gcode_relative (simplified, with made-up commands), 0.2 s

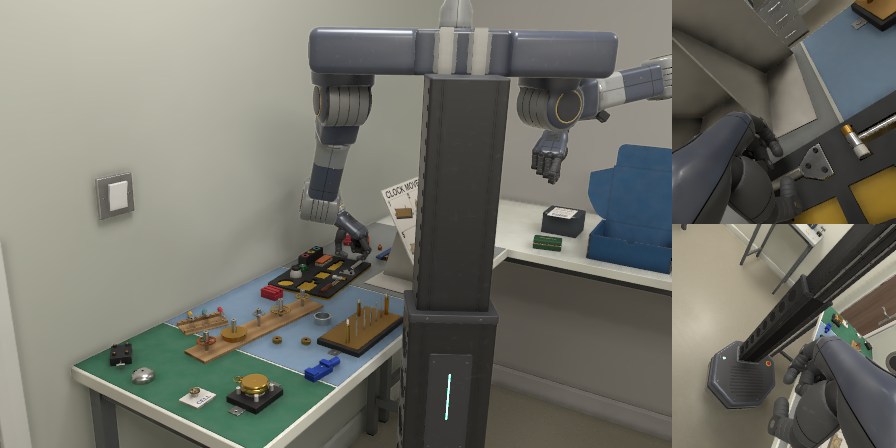R 347 -327 300, 0 0 -100, -88 47 0, 8, tips 17 31 107, 18 63 108, 6 43 74, -10 41 66, -22 39 60. L 470 174 38, 0 0 -100, 39 92 0, 14, tips 17 -27 106, 17 -68 108, 7 -43 74, -10 -40 66, -22 -39 60. Base. Camera -1199 204 666, 95 1 -30, 2 -100 2

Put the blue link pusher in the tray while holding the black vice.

T1 G91 G1 X0.0 Y0.0 Z0.0 A0.0 B0.0 C0.0 S7.7
T2 G91 G1 X-6.7 Y4.0 Z32.3 A0.1 B-0.1 C5.8 S12.6
